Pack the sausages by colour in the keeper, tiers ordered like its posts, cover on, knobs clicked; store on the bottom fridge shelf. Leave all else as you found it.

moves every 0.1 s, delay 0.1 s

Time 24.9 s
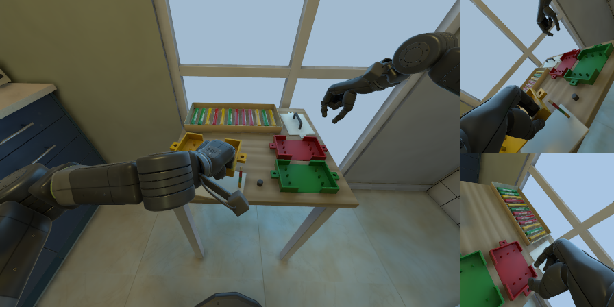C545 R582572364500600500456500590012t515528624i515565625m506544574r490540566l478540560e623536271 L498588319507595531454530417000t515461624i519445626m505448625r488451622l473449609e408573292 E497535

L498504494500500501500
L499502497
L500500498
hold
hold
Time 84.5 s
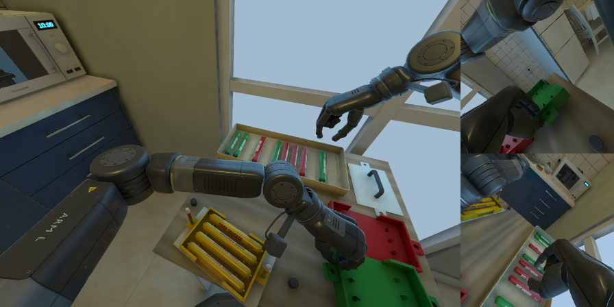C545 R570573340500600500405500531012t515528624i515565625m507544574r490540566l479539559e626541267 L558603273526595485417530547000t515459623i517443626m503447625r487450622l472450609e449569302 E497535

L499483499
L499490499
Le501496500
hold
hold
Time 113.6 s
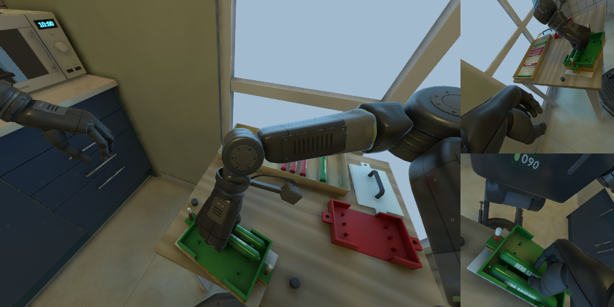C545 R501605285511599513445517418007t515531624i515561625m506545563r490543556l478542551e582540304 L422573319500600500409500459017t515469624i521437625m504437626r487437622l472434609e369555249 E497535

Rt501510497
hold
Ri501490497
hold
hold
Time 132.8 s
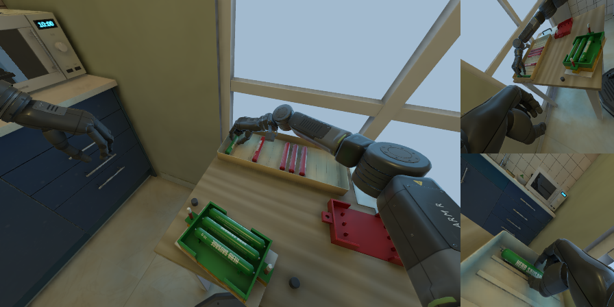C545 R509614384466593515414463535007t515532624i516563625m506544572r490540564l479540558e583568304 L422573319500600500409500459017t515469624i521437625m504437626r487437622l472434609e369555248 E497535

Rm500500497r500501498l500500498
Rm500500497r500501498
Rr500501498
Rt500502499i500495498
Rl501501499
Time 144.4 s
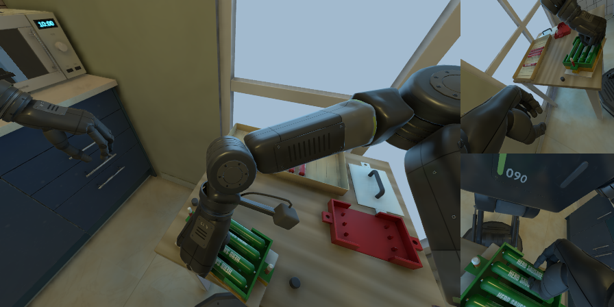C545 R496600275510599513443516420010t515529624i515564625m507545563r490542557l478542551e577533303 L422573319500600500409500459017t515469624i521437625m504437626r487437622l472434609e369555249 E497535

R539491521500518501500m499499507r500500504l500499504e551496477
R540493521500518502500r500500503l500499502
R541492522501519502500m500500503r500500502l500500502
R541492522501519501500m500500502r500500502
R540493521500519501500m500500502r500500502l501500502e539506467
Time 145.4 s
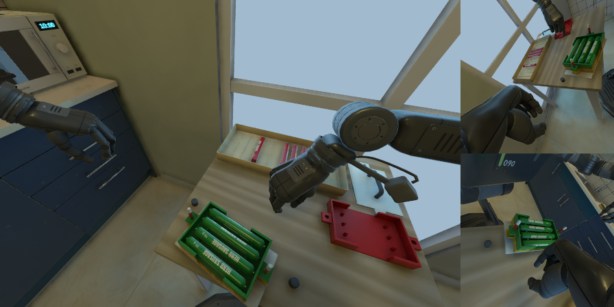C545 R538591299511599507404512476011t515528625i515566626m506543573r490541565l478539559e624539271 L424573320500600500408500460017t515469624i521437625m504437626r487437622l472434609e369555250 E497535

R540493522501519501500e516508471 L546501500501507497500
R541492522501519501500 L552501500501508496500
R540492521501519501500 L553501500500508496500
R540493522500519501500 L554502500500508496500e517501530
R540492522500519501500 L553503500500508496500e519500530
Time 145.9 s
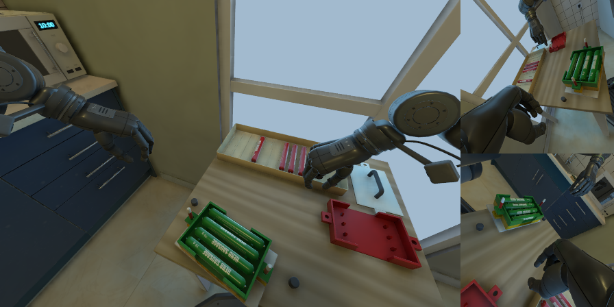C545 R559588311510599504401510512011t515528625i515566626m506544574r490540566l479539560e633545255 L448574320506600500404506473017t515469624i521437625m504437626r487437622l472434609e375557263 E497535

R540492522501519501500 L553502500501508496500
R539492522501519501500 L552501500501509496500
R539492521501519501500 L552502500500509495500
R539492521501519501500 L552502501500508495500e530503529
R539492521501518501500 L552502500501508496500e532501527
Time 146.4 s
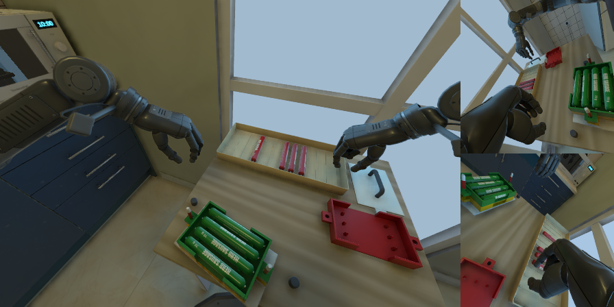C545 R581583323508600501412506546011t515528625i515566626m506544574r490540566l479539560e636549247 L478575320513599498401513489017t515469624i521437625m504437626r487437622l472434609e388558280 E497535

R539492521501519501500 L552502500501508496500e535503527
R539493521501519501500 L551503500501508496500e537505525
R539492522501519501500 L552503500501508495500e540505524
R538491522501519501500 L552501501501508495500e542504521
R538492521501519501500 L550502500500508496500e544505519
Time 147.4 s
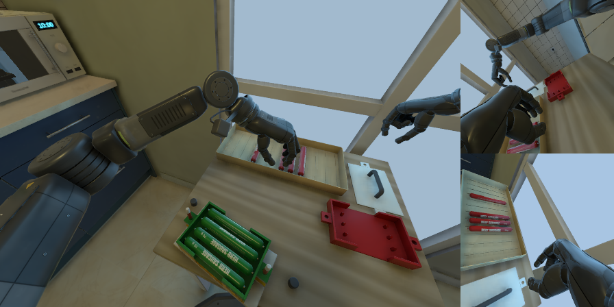C545 R622577346501600499460501592011t515528625i515566626m506544574r490540566l479539560e634547251 L533579321525597494405526518017t515469624i521437625m504437626r487437622l472434609e433562302 E497535

R536492519500517501500e491488519 L527501500500504497500
R528493516501514501500 L513500499500502498500
R520493512501511500500
R510496505
hold
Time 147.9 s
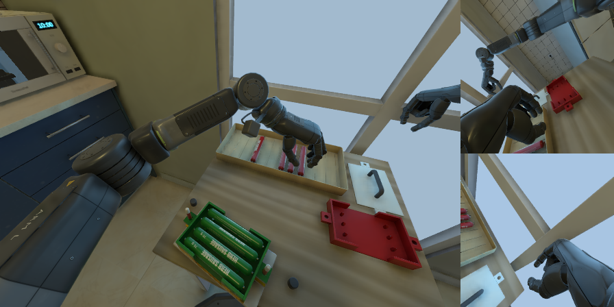C545 R642574357499600500492500600011t515528625i515566626m506544574r490540566l479539560e630542259 L549580321529595491408530526017t515469624i521437625m504437626r487437622l472434609e446563303 E497535

hold
hold
hold
R498498499
R497498498 L497498500
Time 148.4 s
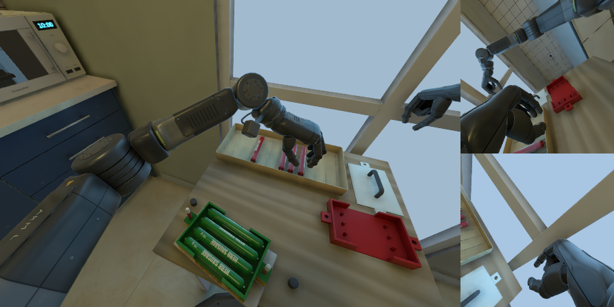C545 R643574357499600500493500600011t515528625i515566626m506544574r490540566l479539560e630542260 L548580321529595491408530526017t515469624i521437625m504437626r487437622l472434609e446563303 E497535

R497498498
hold
hold
R499498499 B500500498
B500500489
B500500472
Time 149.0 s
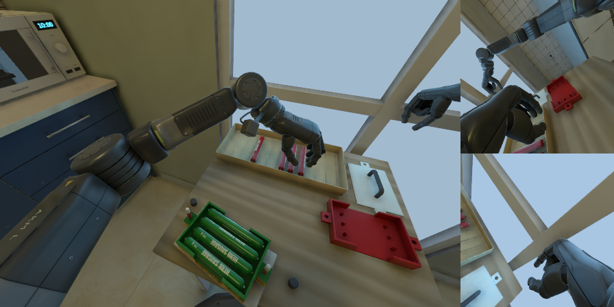C545 R643574357499600500493500600011t515528625i515566626m506544574r490540566l479539560e630542259 L548580322529595491408530526017t515469624i521437625m504437626r487437622l472434609e446563303 E497535

B500500455
B500500443
B500500440
B500500443
B500500454
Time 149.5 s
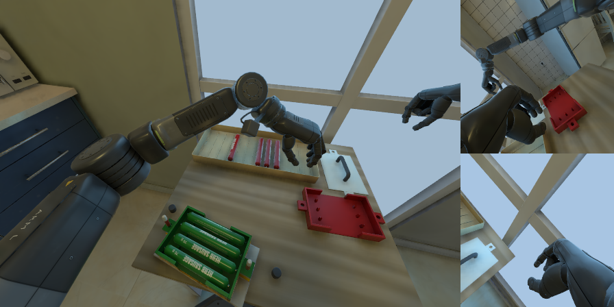C545 R643574357499600500493500600011t515528625i515566626m506544574r490540566l479539560e631542256 L548580321529595491408530526017t515469624i521437625m504437626r487437622l472434609e448563304 E497535

B501500468
B501500486
hold
hold
R499498498
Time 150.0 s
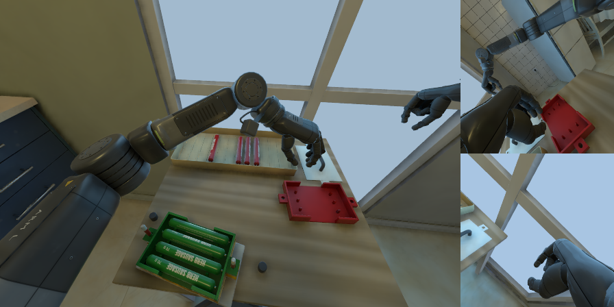C545 R642574357499600500493500600011t515528625i515566626m506544574r490540566l479539560e630542260 L548580322529595491408530526017t515469624i521437625m504437626r487437622l472434609e445563303 E497535

hold
hold
hold
hold
L499508499
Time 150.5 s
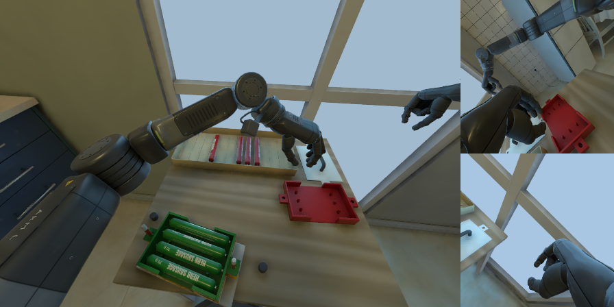C545 R642574357499600500493500600011t515528625i515566626m506544574r490540566l479539560e630542259 L548580322529595491408530526017t515469624i521437625m504437626r487437622l472434609e446563303 E497535

L499519499
L499532499
L499540499
L499543499e498524496
L499541498500500499500e499522495
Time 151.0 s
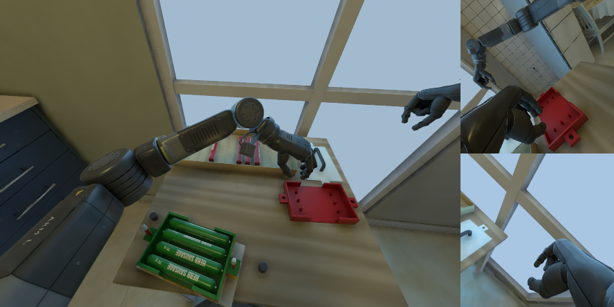C545 R642574357499600500493500600011t515528625i515566626m506544574r490540566l479539560e630542259 L548595322529595491408530526017t515469624i521437625m504437626r487437622l472434609e445571302 E497535

L499534499
L499525499
L499513499
hold
hold
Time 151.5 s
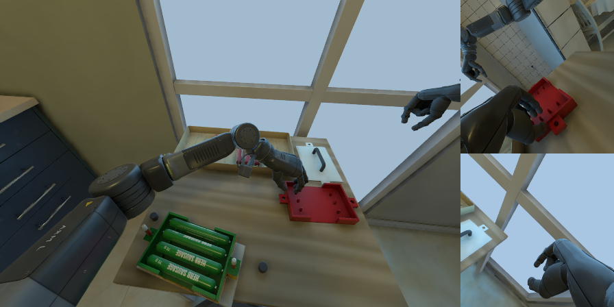C545 R642574357499600500493500600011t515528625i515566626m506544574r490540566l479539560e630542259 L548609322530595491408531526017t515469624i521437625m504437626r487437622l472434609e444580300 E497535

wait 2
L498498500500498500500
L497499501500496500500
L497499502500494500500
L497499501500494500500
L498498500
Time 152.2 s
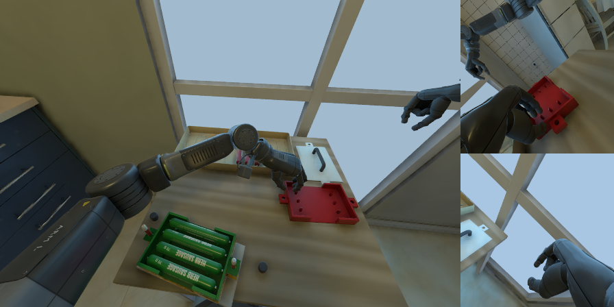C545 R642574357499600500493500600011t515528625i515566626m506544574r490540566l479539560e630542259 L547609323530595493407531521017t515469624i521437625m504437626r487437622l472434609e442580300 E497535

hold
hold
hold
L499502499501500500500
L499506499
L500509499
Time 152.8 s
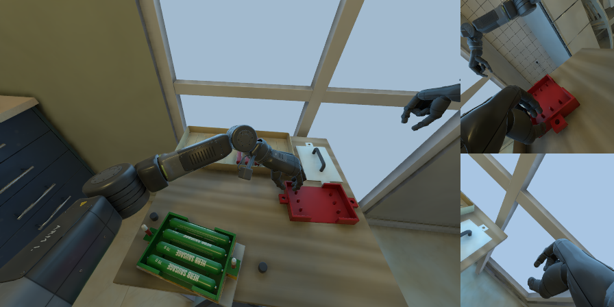C545 R642574357499600500493500600011t515528625i515566626m506544574r490540566l479539560e630542259 L547610323530595494407531518017t515469624i521437625m504437626r487437622l472434609e441580299 E497535

L500510499
L499509499
L499506499
L499504500
hold
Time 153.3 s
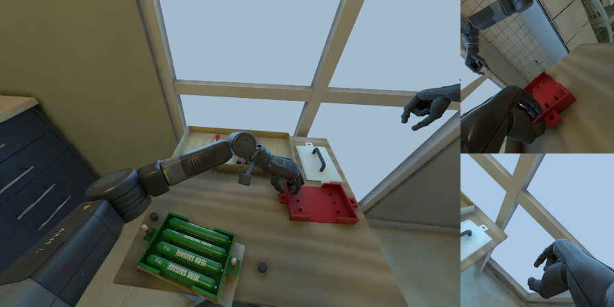C545 R642574357499600500493500600011t515528625i515566626m506544574r490540566l479539560e630542259 L547615323530595494407531518017t515469624i521437625m504437626r487436622l472434609e442583299 E497535

L499499499
hold
Lt500499500i500502500m500503499r500503500l500503500
Lt500496500i500504500m500505499r500505500l500505500
Li500505500m500505500r500505500l500505500
Lt500497500i500505500m500504500r500506500l501505500
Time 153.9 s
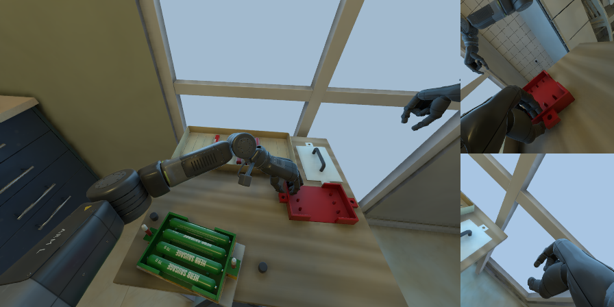C545 R642574357499600500493500600011t515528625i515566626m506544574r490540566l479539560e630542259 L547615323530595494407531518012t515467624i521440625m504440625r487440622l472438609e442583298 E497535

Lt500497500i500505500m500504500r500506500l501505500
Lt500497500i501505500m500505500r500506500l500505500
Lt500497500i500505500r500505500l500505500
Lt500501500i500504500m500504500l500504500
Lt501494498i500504498m500500499r500504499l500504500
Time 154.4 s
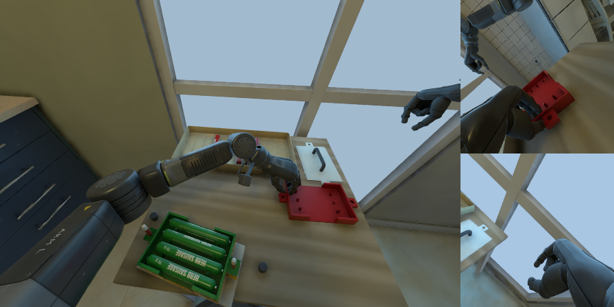C545 R642574357499600500493500600011t515528625i515566626m506544574r490540566l479539560e630542259 L547615323530595494407531518003t515464624i521446626m504447625r487447622l472445609e442583298 E497535

L499499499t502480492i499509495m500503497r500502499
Lt504469485i499514492m500506496r500501500
Lt504468485i499516493
L499498499t503471486i499517492m500507497r501505498
L499493499t502475488i497516493m500506497r501506497
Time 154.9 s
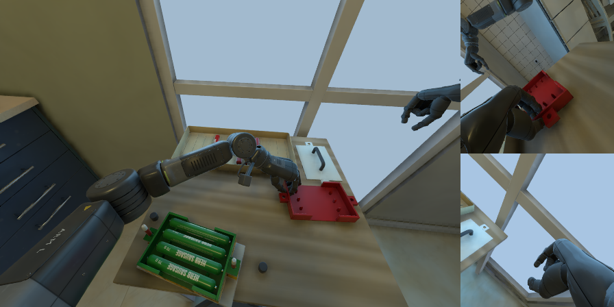C545 R642574357499600500493500600011t515528625i515566626m506544574r490540566l479539560e630542259 L547615323530595494407531518000t517461623i525446625m504447624r487448623l472448609e442583298 E497535

L499487499500500499500t500480492i494512495m500504498e500491503
L499479499t500479491r501505498
L499473498i496513494
L499471498t501477490i497516493m501505498
L499472499t502475488i497518491m501506497
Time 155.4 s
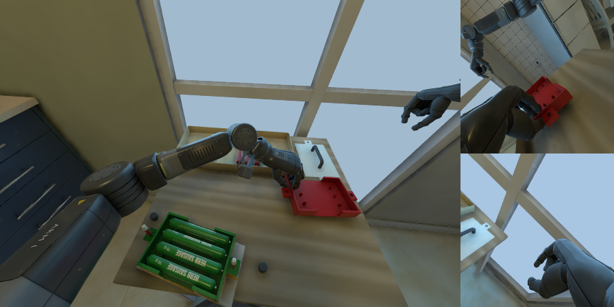C545 R642574357499600500493500600011t515528625i515566626m506544574r490540566l479539560e630542259 L547606323531595494407531519000t516461623i522445626m504448624r487450622l472449609e441579300 E497535

L499478499t502472486i498520490m501507496r501504498
L500483499i500520491
L499491499r500502499
L499496499i499521490
hold
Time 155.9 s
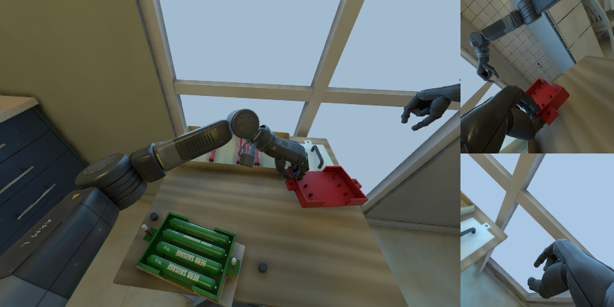C545 R642574357499600500493500600011t515528625i515566626m506544574r490540566l479539560e630542259 L547598323530595494407531518000t516459623i520444626m504448624r487451621l472449609e441574301 E497535

hold
L489494495500501499500t500473487
L477490491500503498500
L465485487500505498500e470499497
L457482484500506498500e464497495
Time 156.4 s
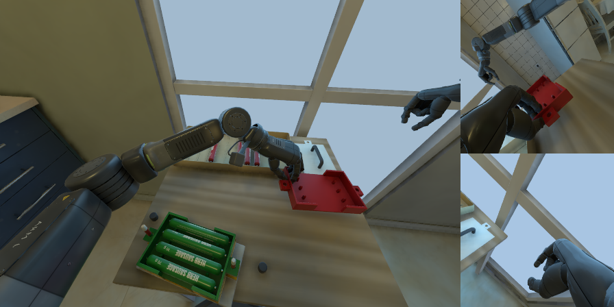C545 R642574357499600500493500600011t515528625i515566626m506544574r490540566l479539560e630542259 L543596321531595494407532520000t517460623i524445626m505447624r487450622l472449609e436574301 E497535

L453479483500507497500r501505498e461499492
L452479482500507497500
L451479481500507497500
L452480482499507498500
L451483482499507498500e466499484
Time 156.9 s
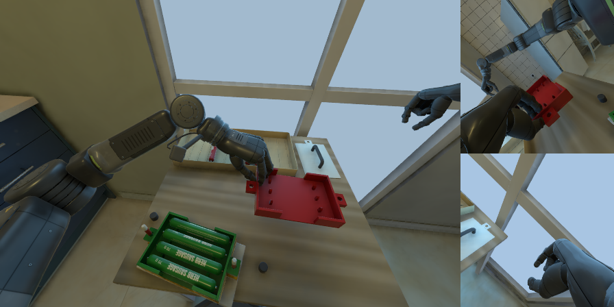C545 R643573357499600500493500600011t515528625i515566626m506544574r490540566l479539560e630542259 L516584311535593491413536532000t517460623i524445626m505447624r487450622l472449609e415573295 E497535

L451487482500507497500e466501481
L449493481500508497500e466505478
L449500481499508497500e467507475
L448504481499507498500
L448504481499507498500t500473487i496521489r501504498
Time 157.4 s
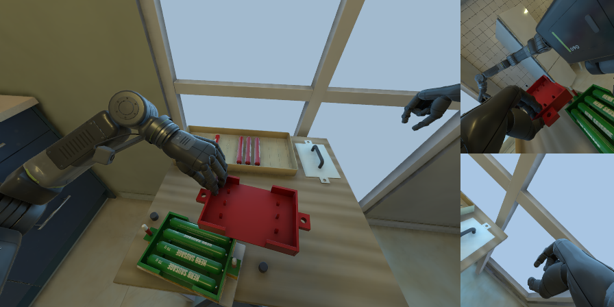C545 R643574357499600500493500600011t515528625i515566626m506544574r490540566l479539560e630542259 L489581302538591486419540543000t517460623i524445626m505447624r487450622l472449609e396575284 E497535

L448505481499508497500
L449507482499508497500
L456509484500507498500t501474487i500521490r501504498e477501471
L465512487500505498500e482499475
L477513492499503499500
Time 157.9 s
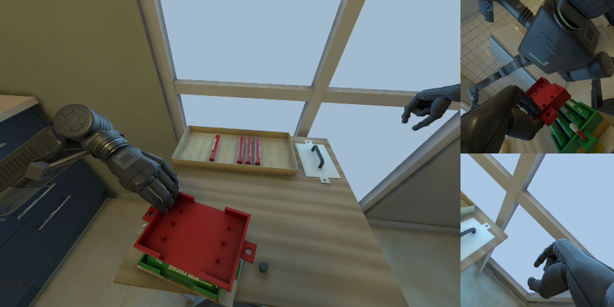C545 R643574357499600500493500600011t515528625i515566626m506544574r490540566l479539560e631542260 L464585293540590481427543553000t516460623i519445625m504447624r487451622l472449609e381578267 E497535

L488512496499502500500
L496507498
Lt500475488m500508496r501504498
hold
L499499499
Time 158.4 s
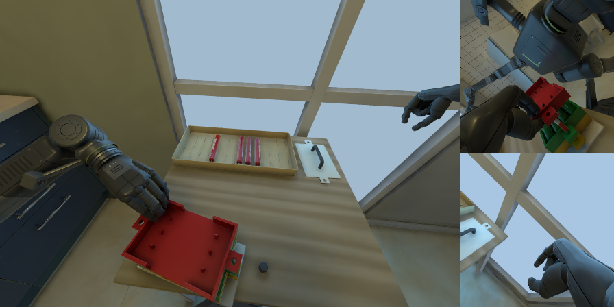C545 R643574357499600500493500600011t515528625i515566626m506544574r490540566l479539560e630542260 L460589291540590480428544554000t516460623i518445625m504448624r487451622l472449609e378579262 E497535

hold
L499500499500499500500
hold
L498500499500498500500
L498500499500498501500
L499501499500498501500
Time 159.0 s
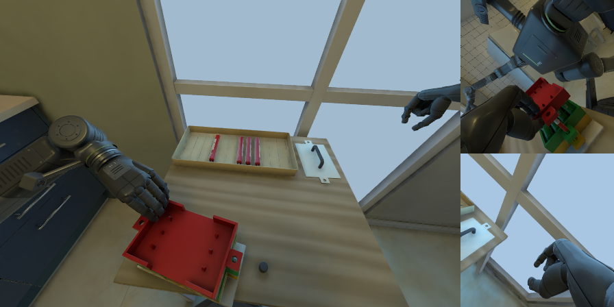C545 R643574357499600500493500600011t515528625i515566626m506544574r490540566l479539560e630542260 L460590291539590480427543553000t515460623i518445625m504448624r488451621l472449609e377579261 E497535

L499503499
L499505499
L499507499
L499506499t499475488i501521490
L499504499
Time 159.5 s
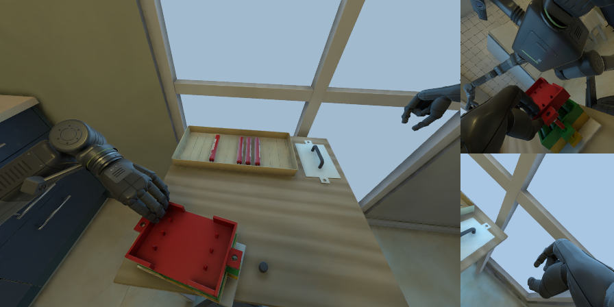C545 R643574357499600500493500600011t515528625i515566626m506544574r490540566l479539560e631542260 L459593291539590481426543552000t515460623i518445625m504448624r488451621l472449609e377579260 E497535

hold
L499500499
hold
hold
L499502499499500500500
L499506498499500501500
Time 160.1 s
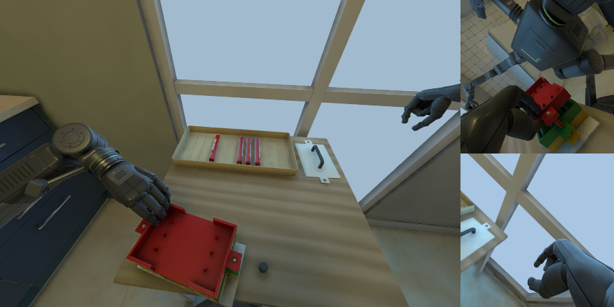C545 R643574357499600500493500600011t515528625i515566626m506544574r490540566l479539560e630542260 L459594291539590481426543552000t516460623i521445625m504448624r488451621l472449609e377580260 E497535

L499508498500500501500
L500509499500500501500t498475489
L500508499500500502500
L500506499
hold
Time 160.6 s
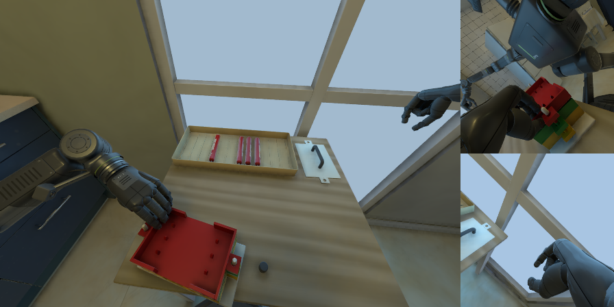C545 R643574357499600500493500600011t515528625i515566626m506544574r490540566l479539560e631542260 L460599291536591481424541551000t516460623i521445625m504448624r488451621l472449609e377581260 E497535

hold
L499500499t498481492i499516493m501506497r500502499
L499500499500500500500t499493498i500506498m500502499r500501500
Lt500501500i500499500m500499500r500499500l500499500
Lt500501500i500499500m500499500r500499500l500498500
Lt500502500i500499500m500498500r500498500l500497500
Lt499503500i500499500m500498500r500498500l500497500
Lt499507500i500495499m500493500r500493500l500494500
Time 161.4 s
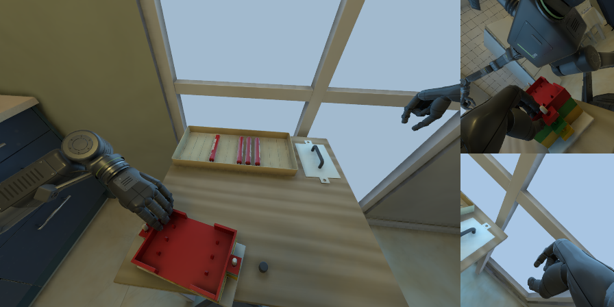C545 R643574357499600500493500600011t515528625i515566626m506544574r490540566l479539560e630542260 L460599291535591481424540551004t516462623i521442626m504445625r487449622l472446609e377581260 E497535

Lt499508500i500494499m500493500r500489500l500489500
Lt499505501i500496500r500490500l500491500
Lm500497501l500494500
hold
hold
hold
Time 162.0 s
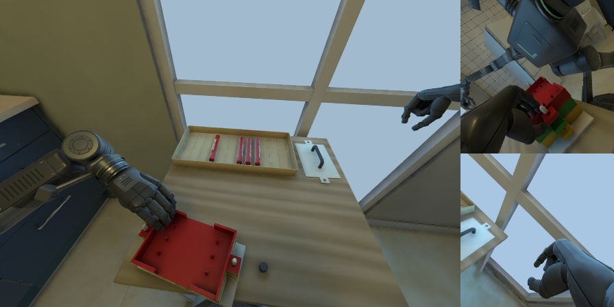C545 R643574357499600500493500600011t515528625i515566626m506544574r490540566l479539560e630542260 L460599291536591481424540551018t515470625i521437626m504437625r487437622l472435609e377581260 E497535

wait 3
R497498499 L499498499
R488499500500496500500 L499490499
R477499502500492500500 L499480500500499500500
R463500503500488500500 L497471502500498501500
R453501504500485500500 L493468506500496502500e498484505
R449502505500484500500 L487473515500492503500
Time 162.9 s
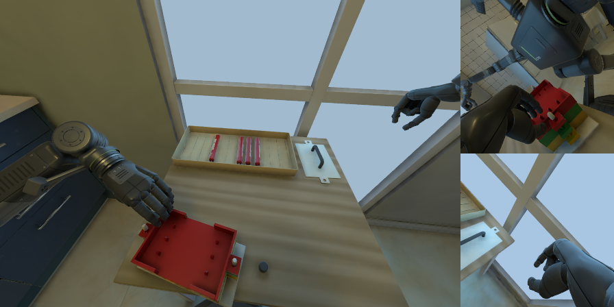C545 R634574359499600500483500598011t515528625i515566626m506544574r490540566l479539560e630542260 L459592292535592481423540550018t515470625i521437626m504437625r487437622l472435609e377579261 E497535

R447502506501483500500 L481481522500487505500
R446502505501483500500e493496512 L477488527500484507500
R446501505500482500500e491495514 L475490530500483508500
R447501505500482500500e489496517 L475491530500483508500
R448502505500483500500e487495519 L475491530500483507500
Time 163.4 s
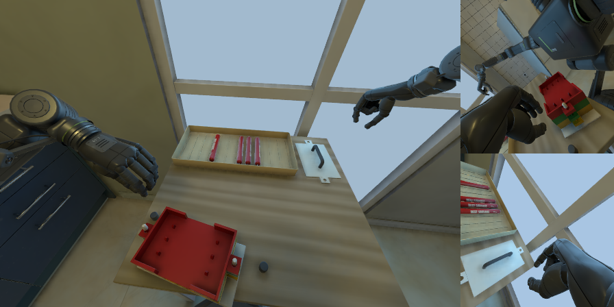C545 R606576362500600500452500588011t515528625i515566626m506544574r490540566l479539560e627541266 L449582305529595488410531530018t515470625i521437626m504437625r487437622l472435609e375571261 E497535

R447502505500483500500 L475492530501483507500
R447501506500483501500 L476491531501482508500
R448502505500483501500 L476491531500482508500
R448502505500483500500 L476491531500483508500
R448502505501483500500e476498526 L476491530500483508500
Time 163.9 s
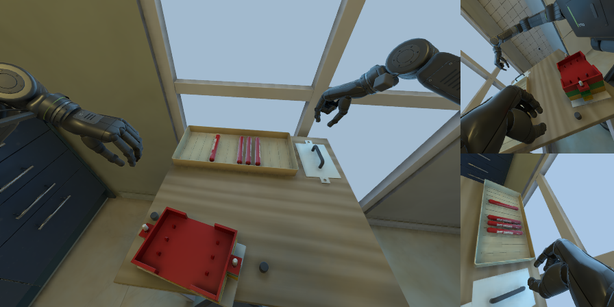C545 R577577365500600499427500568011t515528625i515566626m506544574r490540566l479539560e619539278 L436578322518598496402518498018t515470625i521437626m504437625r487437622l472435609e376566263 E497535

R451502505501484501500e475497524 L477492530500483508500
R461501503500487500500 L477491529501483508500
R472500502500490500500 L478491528501484508500
R486500500 L483493523501487506500e506489510
L488495517501490504500e504490507
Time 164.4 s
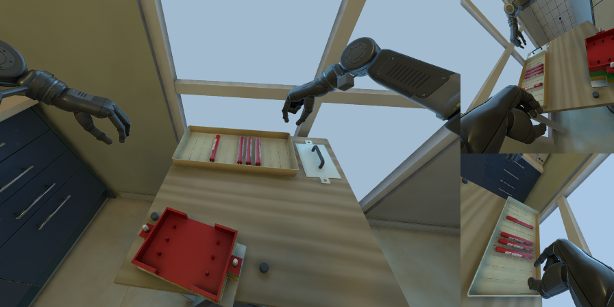C545 R554579368501600500411501546011t515528625i515566626m506544574r490540566l479539560e608539289 L422574339504600499406504467018t515470625i521437626m504437625r487437622l472435609e379560268 E497535

R501498499 L494496509
R501498499 L499498501500499501500
L500499499500500501500
hold
hold
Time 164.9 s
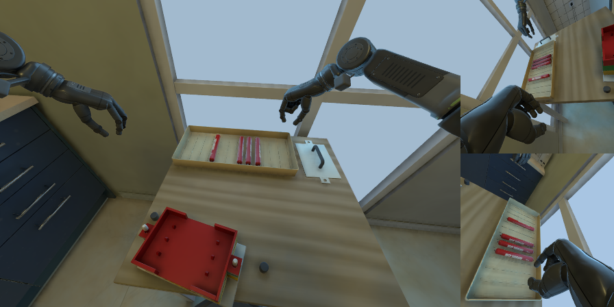C545 R553579368500600500411500545011t515528625i515566626m506544574r490540566l479539560e607539290 L419573344500600499409500458018t515470625i521437626m504437625r487437622l472435609e380557270 E497535

hold
R502499499 L502499498
R503499499
hold
hold
R500499499
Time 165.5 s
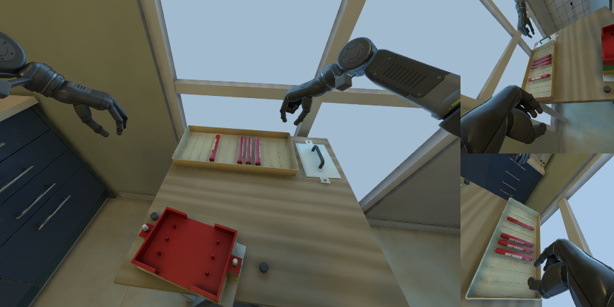C545 R553579368500600500411500545011t515528625i515566626m506544574r490540566l479539560e607539289 L419573344500600499409500459018t515470625i521437626m504437625r487437622l472435609e380557269 E497535

hold
B500499503
B498495515
B496489532
B494484548
B493480559
L502498499 B492478565
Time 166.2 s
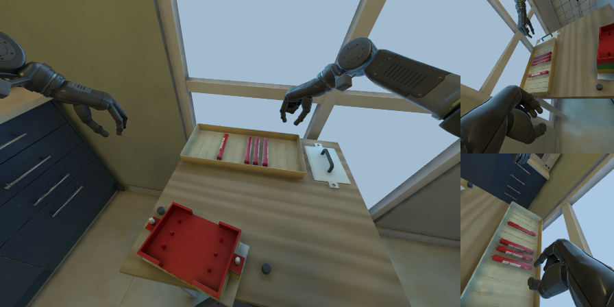C545 R553579368500600500411500545011t515528625i515566626m506544574r490540566l479539560e608539289 L419573344500600499409500459018t515470625i521437626m504437625r487437622l472435609e380557269 E497535

B493478566
B493479562
B494482552
B496488537
B498494521
